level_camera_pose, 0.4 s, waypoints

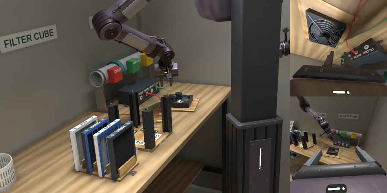R 475 380 1623, -98 7 16, 15 -17 97, 110. L 65 514 1648, 0 85 52, -100 0 0, 32. Base. Camera 1425, -2 33 94, 100 8 0
R619595656402507516515483597110 L516629662500585552400500500032 B500500500

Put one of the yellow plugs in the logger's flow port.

L518628650527586544415500553032
